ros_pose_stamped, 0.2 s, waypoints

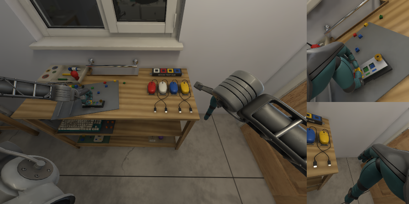R 578 39 236, 0 0 -100, 100 0 0, 96, tips 15 -12 123, 21 106 124, 4 106 125, -13 107 122. L 291 649 39, 0 -1 -100, -74 -67 1, 4, tips 18 -33 107, 19 -58 108, 7 -45 63, -10 -44 55. Camera 216 49 625, 46 40 -80, 66 -76 0
right_pose: {position: {x: 0.5782, y: 0.0393, z: 0.2360}, orientation: {x: -0.707, y: -0.707, z: 0.000, w: 0.000}}
right_gripper: {position: 0.0960}
right_thumb: {thumb_x: 0.0149, thumb_y: -0.0120, thumb_z: 0.1231}
right_index: {index_x: 0.0211, index_y: 0.1056, index_z: 0.1242}
right_middle: {middle_x: 0.0039, middle_y: 0.1063, middle_z: 0.1253}
right_ring: {ring_x: -0.0125, ring_y: 0.1067, ring_z: 0.1216}
left_pose: {position: {x: 0.2915, y: 0.6487, z: 0.0387}, orientation: {x: 0.914, y: -0.405, z: 0.002, w: 0.007}}
left_gripper: {position: 0.0036}
left_thumb: {thumb_x: 0.0177, thumb_y: -0.0330, thumb_z: 0.1065}
left_index: {index_x: 0.0186, index_y: -0.0584, index_z: 0.1081}
left_middle: {middle_x: 0.0066, middle_y: -0.0446, middle_z: 0.0630}
left_ring: {ring_x: -0.0099, ring_y: -0.0436, ring_z: 0.0554}

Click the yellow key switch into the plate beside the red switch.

left_pose: {position: {x: 0.2916, y: 0.6501, z: 0.0357}, orientation: {x: 0.916, y: -0.400, z: 0.004, w: 0.008}}
left_gripper: {position: 0.0000}
left_thumb: {thumb_x: 0.0173, thumb_y: -0.0359, thumb_z: 0.1043}
left_index: {index_x: 0.0195, index_y: -0.0539, index_z: 0.1054}
